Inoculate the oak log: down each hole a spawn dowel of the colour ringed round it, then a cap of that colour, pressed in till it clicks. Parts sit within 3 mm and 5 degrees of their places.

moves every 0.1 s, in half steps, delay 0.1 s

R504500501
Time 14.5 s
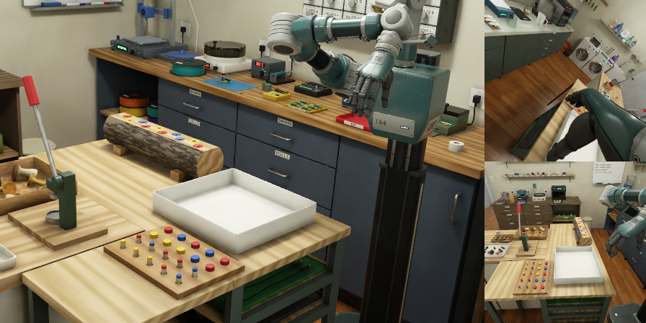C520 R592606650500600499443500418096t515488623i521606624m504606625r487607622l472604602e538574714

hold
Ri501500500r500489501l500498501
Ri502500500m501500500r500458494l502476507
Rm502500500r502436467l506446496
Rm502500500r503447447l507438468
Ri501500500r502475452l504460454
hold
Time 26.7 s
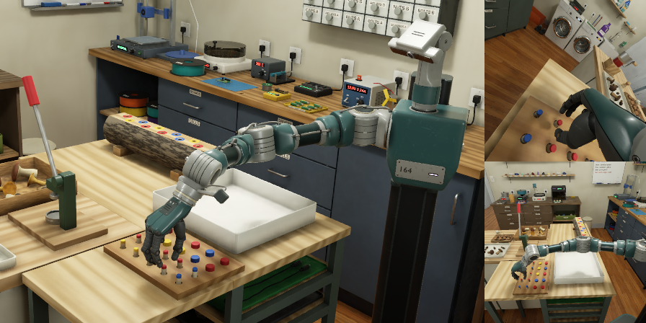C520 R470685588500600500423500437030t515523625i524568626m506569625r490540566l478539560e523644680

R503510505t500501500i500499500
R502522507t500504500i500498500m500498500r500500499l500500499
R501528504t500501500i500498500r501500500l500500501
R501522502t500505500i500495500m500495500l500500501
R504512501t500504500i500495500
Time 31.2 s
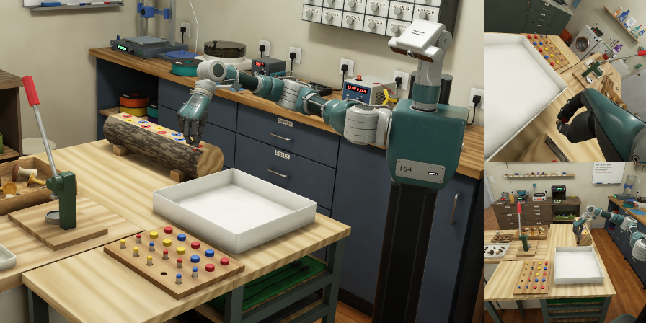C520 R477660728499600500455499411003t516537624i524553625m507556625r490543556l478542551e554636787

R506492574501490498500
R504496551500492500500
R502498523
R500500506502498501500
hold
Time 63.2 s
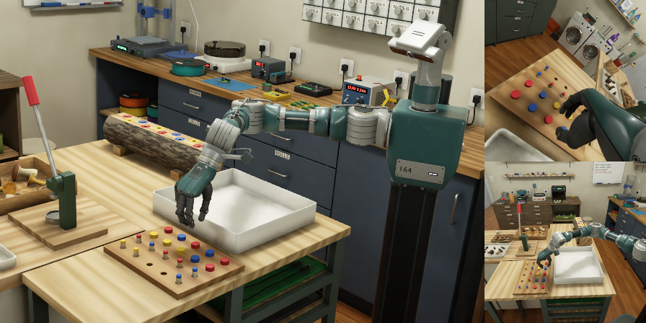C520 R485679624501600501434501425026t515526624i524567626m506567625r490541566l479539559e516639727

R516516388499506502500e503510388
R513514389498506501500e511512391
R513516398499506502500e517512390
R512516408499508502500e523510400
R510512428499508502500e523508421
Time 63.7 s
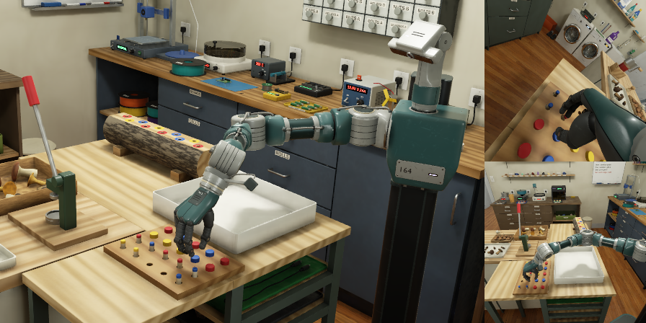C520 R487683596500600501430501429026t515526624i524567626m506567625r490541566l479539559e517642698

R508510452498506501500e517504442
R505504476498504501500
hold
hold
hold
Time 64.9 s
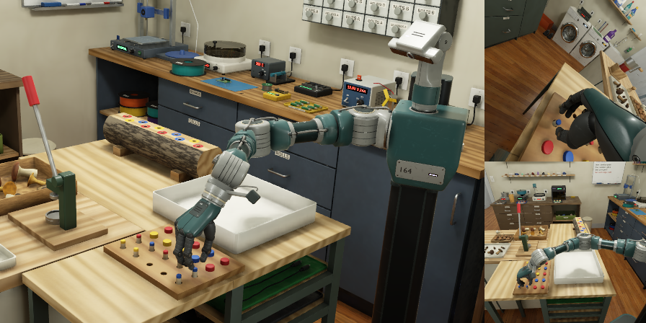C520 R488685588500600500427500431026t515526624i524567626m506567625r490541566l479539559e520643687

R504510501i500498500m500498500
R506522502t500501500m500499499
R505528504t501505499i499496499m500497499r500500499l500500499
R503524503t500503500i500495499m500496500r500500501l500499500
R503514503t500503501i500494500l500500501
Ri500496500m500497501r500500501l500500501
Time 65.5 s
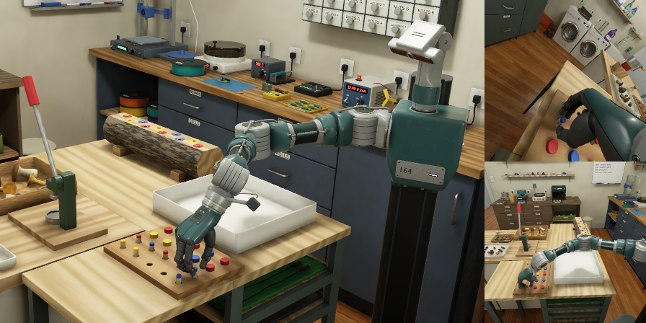C520 R488690588500600500427500431019t515529623i523563625m506564625r490541565l479539559e520645687

Rt500503500i500496500m500496500
Rt500505500i500496500m500495500
R502498501t500505500m500495500
Rt500504500
Rt500501500m500499500
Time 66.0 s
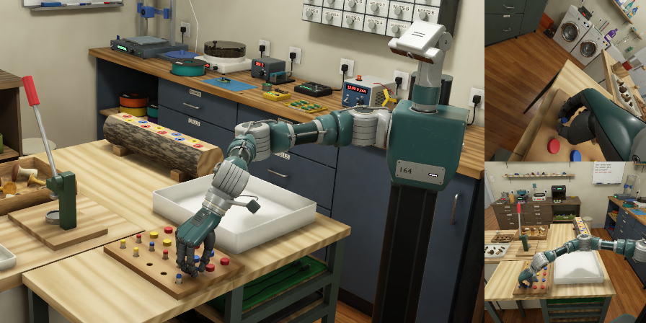C520 R488691588500600500427500431009t515534624i524557625m506558625r490541566l479539560e520645687

Rt500505499i500497499m500498499r500500499l500500499
Rt500507498i499496499m500497498r500500497l500500497
Rt500504499i499498499m500498499
Rt500504499i499498499m500498499r500500497
Rt501504498i500497499m500497499r500500497l501501497
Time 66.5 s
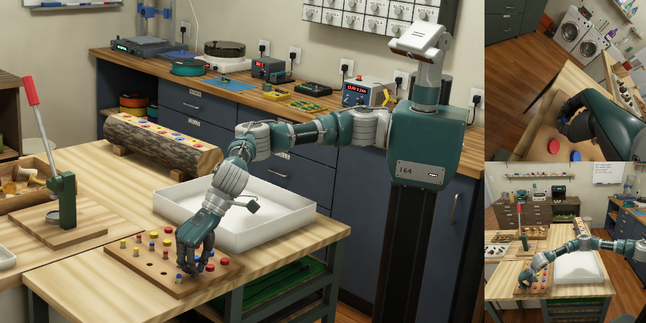C520 R488691588500600500427500431005t515536624i523555625m506557625r490541564l479539558e520645687

R504496501t501505498i500497499
R504488501t501506498i500496499m500496499r500500497
R504474501r500500497l500500498
R504458501l500500498
R502448509i499497499r499501498
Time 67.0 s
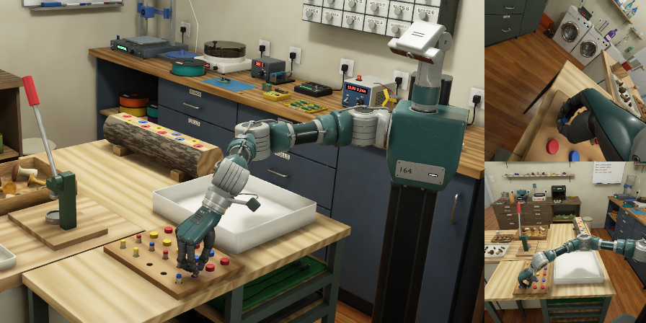C520 R488689587500600500427500431004t515536624i524554625m506556625r491541560l479540554e520644687

R494452542500498500500t500507498r499501498l500501498
R489466582500496500500m500496498
R483474608500496500500t501507498r500501498
R484478612500494500500t501508498i499496499l500501499
R485478610r500501499
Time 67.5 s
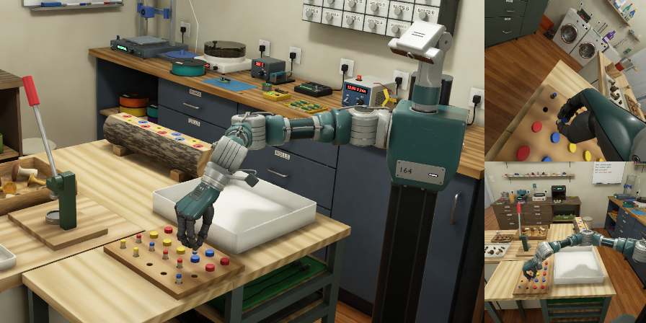C520 R486679601500600500429499430004t515536624i524554625m506556625r490541557l478541552e516642701

R485480610502494499500r500501499
R485480610m499495498
R485480610501494498500
R484480612
R484478612500496500500
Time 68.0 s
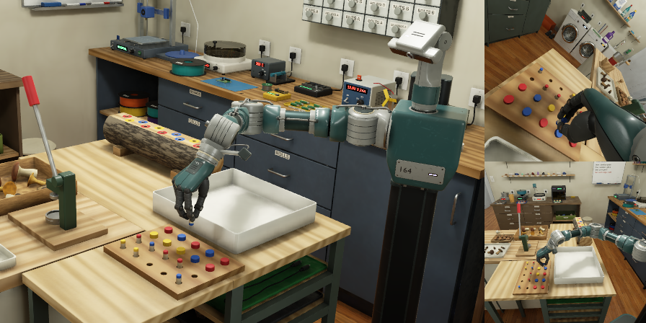C520 R482675629500600500432500427003t515537624i524554625m506556625r490543556l478542551e516639728

R485480610500494500500
R485482610e530490592
R484482612501496498500
R484480612501494498500t501509497i499495498
R484480612
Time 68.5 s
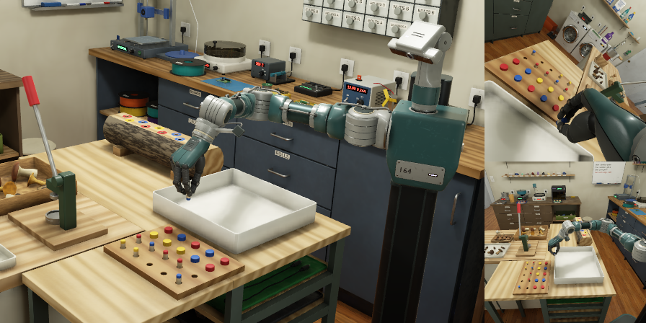C520 R478670658500600500435500424003t515537624i524554625m506556625r490543556l478542551e523635753

R485482610500494500500e544500571
R485482610e546504565
R485484610500494500500e542508556
R484484612
R485484610501496498500
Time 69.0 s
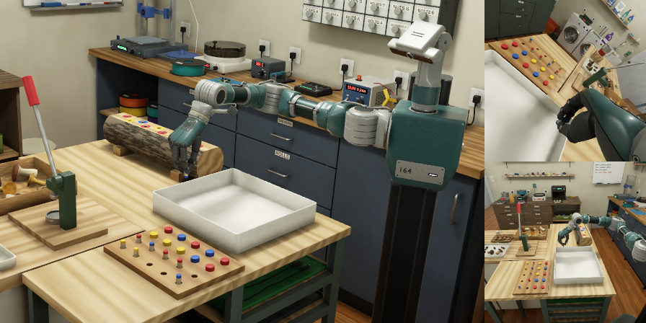C520 R473666686500600500439500421002t516537624i524553625m506556625r490543556l478542551e535635771

R485484610502496499500
R483482610502494501500
R483484610500494500500
R485486610500494500500
R485488610m500494497e518512516
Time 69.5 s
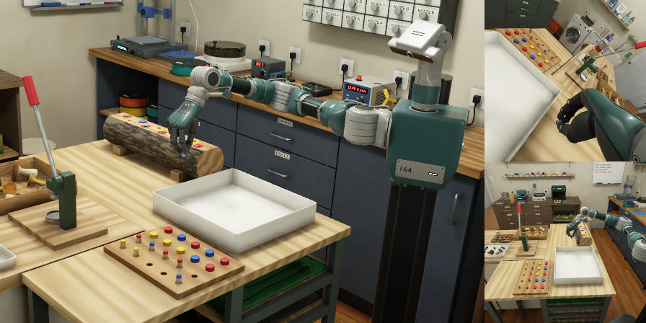C520 R469662715500600500442500418002t516537624i524553625m506556625r490543556l478542551e545636781

R483488610500496500500
R483488608500494500500
R483490608
R485494602502496501500
R488500592502496499500
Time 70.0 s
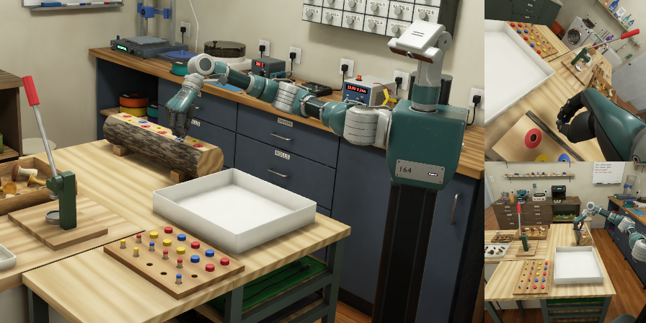C520 R465659744500600499446499416002t516537624i524553625m506555625r490543556l478542551e550638784

R491504568502494499500
R494508544500494500500
R498508520
R500504506502500501500
hold
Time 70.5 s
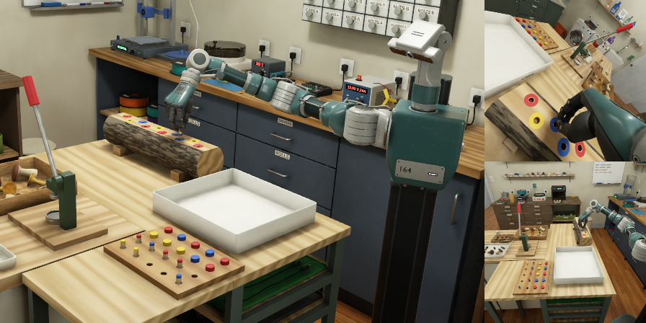C520 R462661760500600499449499414002t516537624i524553625m506555625r490543556l478542551e549638784

hold
Rt500508498
hold
R502498494
R502500492
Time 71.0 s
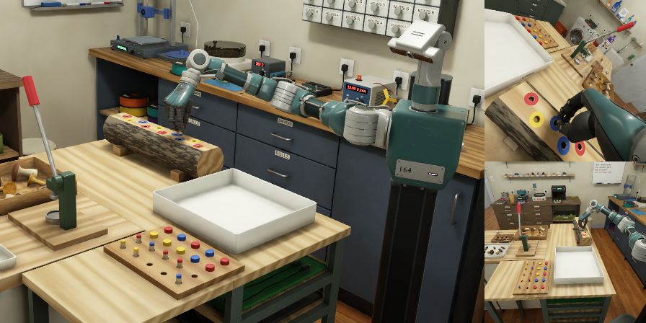C520 R462661760500600500449500414002t516537624i524553625m506555625r490543556l478542551e549638784

hold
Rt500507498m500495498
R501498496i499497499
Rt500506498
R501500498t500505498m500496498
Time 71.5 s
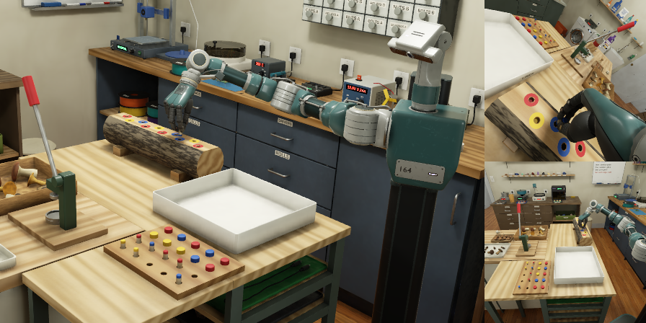C520 R462661760500600500449500414002t515537624i524553625m506556625r490543556l478542551e549638784

R500506500r500500501
R500510500l500500501
R501514498t500508498i499496499m500495498
R502514499
R502514499m500494497r500501499l501500499
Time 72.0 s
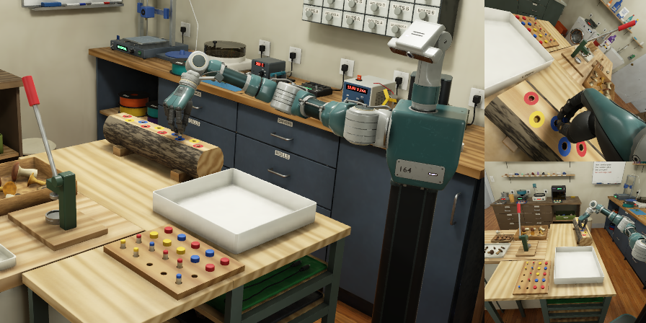C520 R462663760500600500449500414003t515537624i524553625m506555625r490542557l478542552e549639784

R503510497
R503506497t500506499i499497499m500496498
Rt499504499i499498499r500500501l500500501
Rt499503499i499499499m500497499r500499502l500499502
Rt500503499m500498499r500499503l500499503
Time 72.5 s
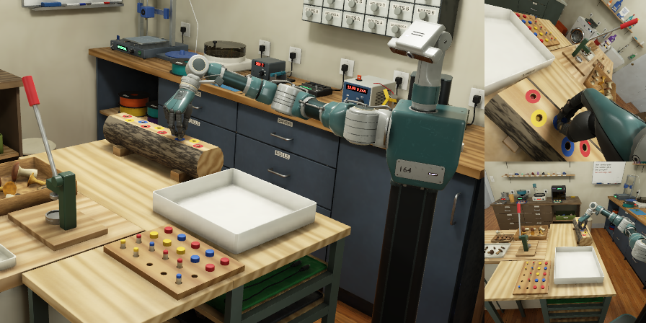C520 R462666760500600500449500414003t515536625i524553625m506556625r490543556l479542551e550640784

Rt500502500i500499500r500499501l500499501
R501500496t500501500i500499500m500499500r500501499l500501499
Rt500499500i500501500m500501500r500500498
Rt500499500m500502500r500501498
Rt500498500i500502500m500502500
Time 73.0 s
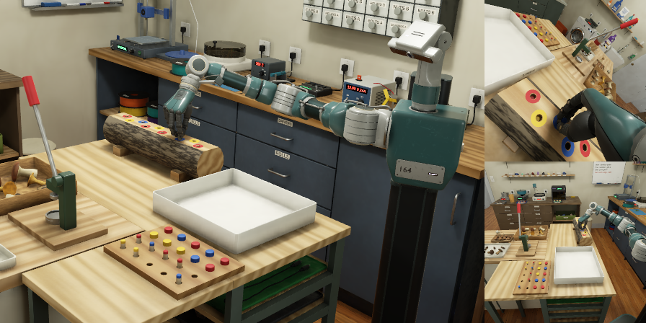C520 R462666760500600500449500414005t515535625i524554625m506556626r490543557l478542552e550640784

R502496499t500498500i500503500m500503500
R502490499t500493500i500509500m500507500r500499502l501499502
R503476497t500492499i500512500m500509499r499500504l500499502
R503470482r500498506l501498505
R507482448500502500500t500497500m500504500r500499503
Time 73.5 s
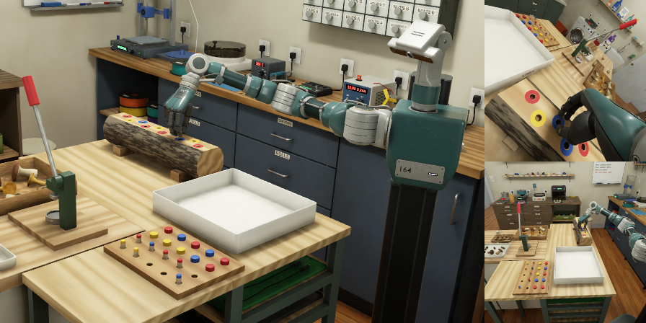C520 R462664760500600500449500414019t515529625i524562625m506563625r490542558l478541553e549639784

R510498413500504500500r500500502l500500503
R513508391500506500500r500500502l500500502
R514512381500506500500
R514514379500506500500r500500502
R514514379500506500500r500500502l500500501
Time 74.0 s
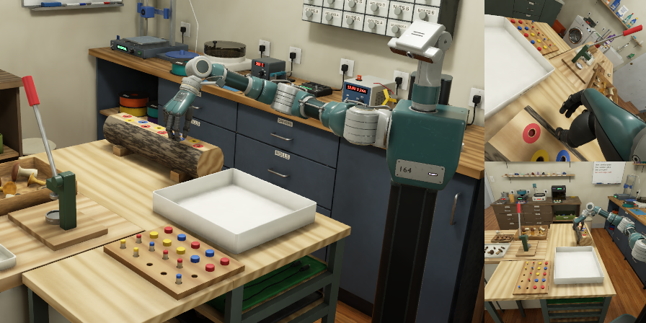C520 R464663740500600501446500416026t515526625i524568625m506568625r490541563l478540558e549639783

R514514379499506502500
R516514380r500499501
R516514382500504500500r500499501l500499501
R516514382500506500500
R514514381500506500500l501499501
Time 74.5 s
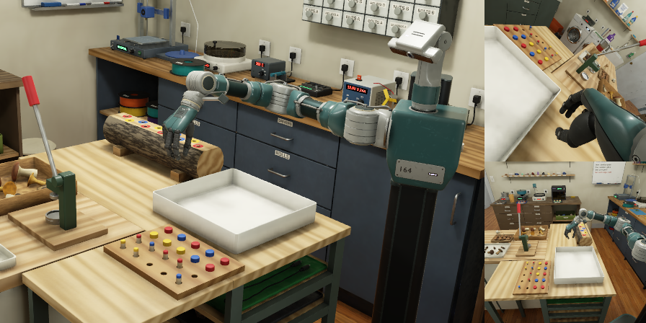C520 R467666709500600501442501418026t515526625i524568625m506568625r490541565l478540559e542637778

R516514382499506502500
R516514382499506502500e452500442
R516514382499506502500
R516516382500506500500
R516516382500506500500
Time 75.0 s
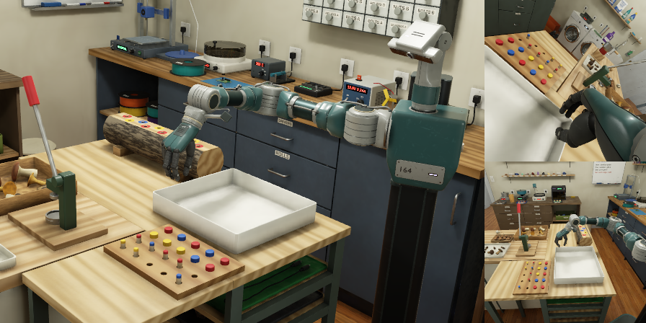C520 R470670679500600501438500422026t515526625i524568625m506568625r490540566l479539560e530635765

R516514382
R515514384498504501500
R517516384498506501500
R517516384499506502500
R517514384499506502500
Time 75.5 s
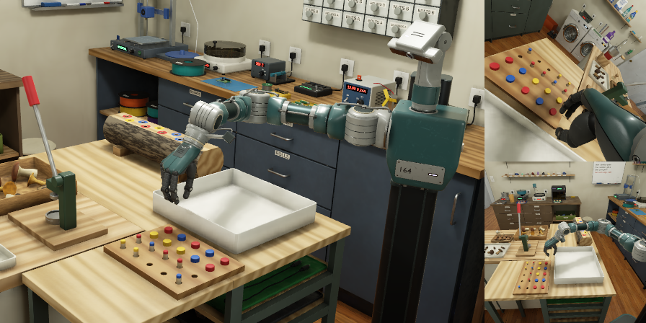C520 R473674648500600500434500425026t515526625i524568625m506568625r490540566l479539560e519637743

R515514384499506502500
R516514386500506500500e487506392
R516516386500506500500e494504390
R516514386499506502500e503506388
R514516385499506502500e511512382
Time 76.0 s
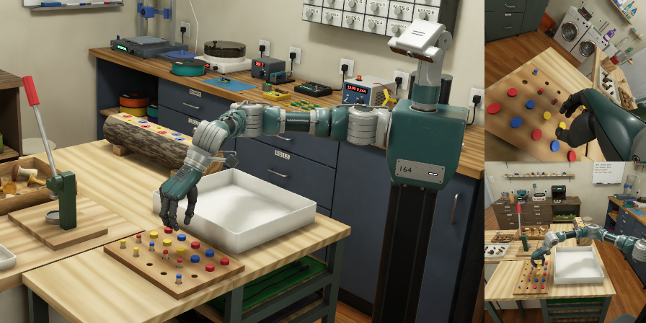C520 R476679618501600501430501428026t515526625i524568625m506568625r490540566l479539560e515639716

R517514384e520508381
R516516386499504502500e530506382
R516514394499506502500e538502384
R513514410499506502500
R511510432498506501500
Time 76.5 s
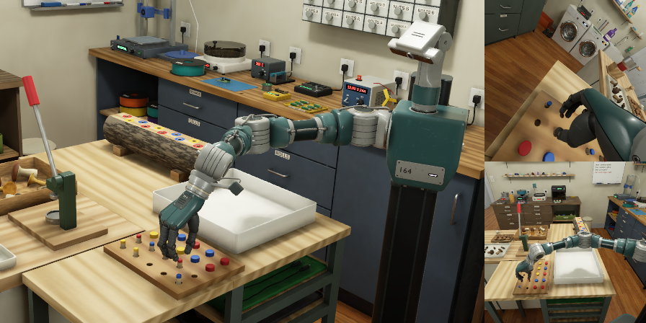C520 R479683589501600501427501431026t515526625i524568625m506568625r490540566l479539560e520640685

R506508458
R503502482499502502500
hold
R503498503
hold
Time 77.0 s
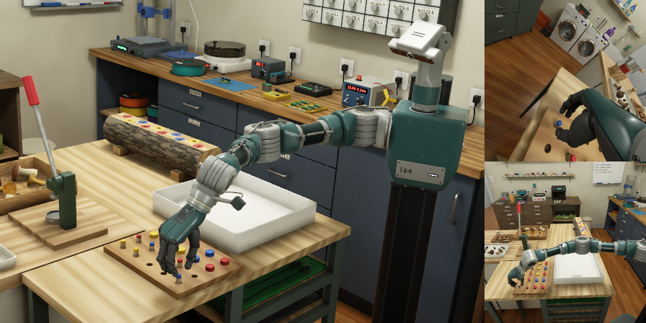C520 R480685578500600501425501434026t515526625i524568625m506568625r490540566l479539560e526641673

R503504503t500502500
R503514505t501506499i500498500m500498499r500500499l500500499
R504524507t500502500i500499500m500499500r499500500l500501500
R502526507t500505500i500496500m500495500
R503520505t500504500i500495500r500500501
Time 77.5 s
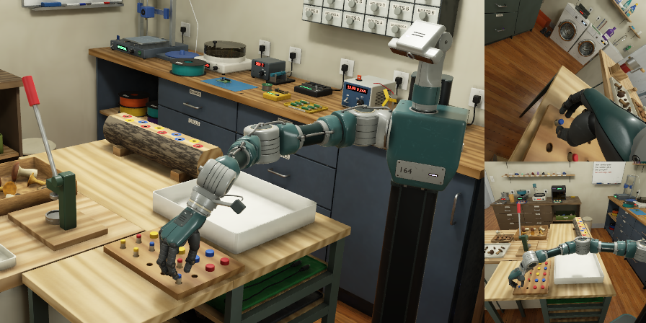C520 R480688579500600501425500433021t515530624i524566625m506566625r490540566l479539559e526642674

R504510501t500505500m500495500
Rt500505500i500495500m500495500l500499500
Rt500504500i500495500m500495500
Rt500504500i500495500m500495500
Rt500502499i500499499m500499499
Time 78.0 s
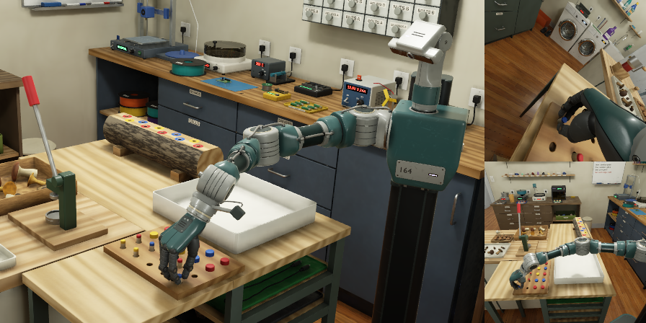C520 R480691579500600501425500434009t515536625i524560625m506559625r490540566l479539560e526644674

Rt500507498i499498499m500497499r500500498l500501499
Rt500506498r500500497l501500497
Rm500497499
Ri500498499r500500497l501500497
Rt500505498r500500497l501500497
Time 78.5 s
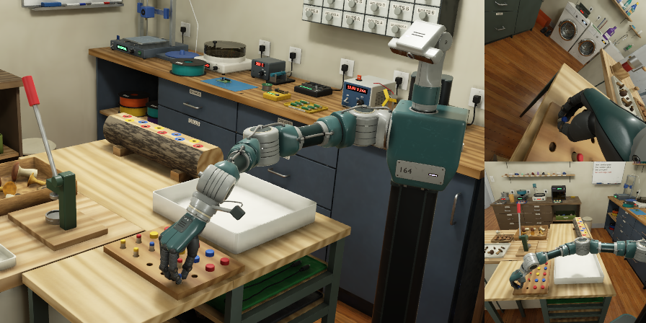C520 R480691579500600501425500434005t515538624i523558625m506558626r490540564l479539557e526644674

R505498506i500497499m500496498
R504496507t500506498r500500497l500500498
Rr500500497l500501498
hold
Rr500501498l500501498
